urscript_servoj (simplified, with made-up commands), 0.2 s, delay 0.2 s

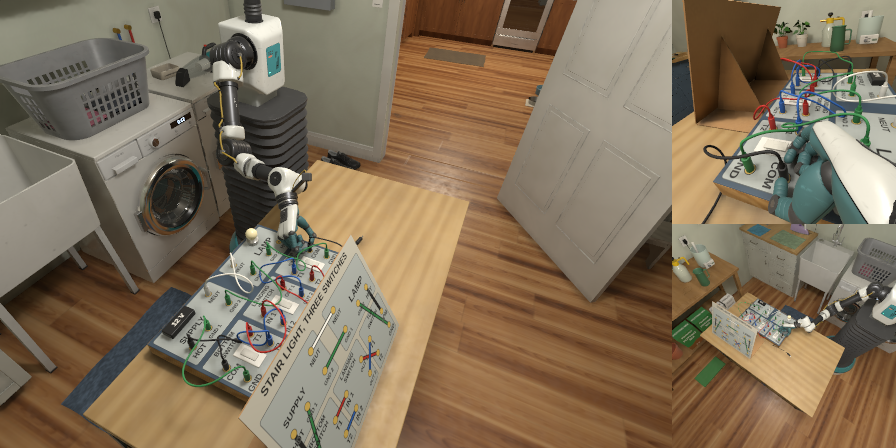R joints 22 32 76 -8 -53 102, 586 -559 51, 69 3 -72, 10 -99 6, 10, tips 17 29 106, 17 65 108, 6 43 74, -10 40 64, -22 39 59. Torso joints 368. Base. Camera 997 -1184 830, -35 65 -67, 87 49 3
servoj([0.3770, 0.5556, 1.3185, -0.1421, -0.9220, 1.7745])
rq_move(228)
set_thumb([0.017, 0.029, 0.106])
set_index([0.017, 0.065, 0.108])
set_middle([0.006, 0.043, 0.074])
set_ring([-0.010, 0.040, 0.064])
set_little([-0.022, 0.039, 0.059])
set_torso([0.368])
set_base([0.000, 0.000, 0.0000])

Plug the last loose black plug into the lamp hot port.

servoj([0.3095, 0.6432, 1.4935, -0.0572, -1.0428, 1.7881])
set_thumb([0.018, 0.029, 0.106])
set_index([0.018, 0.065, 0.107])
set_middle([0.006, 0.044, 0.074])
set_ring([-0.010, 0.040, 0.066])
set_little([-0.021, 0.039, 0.059])
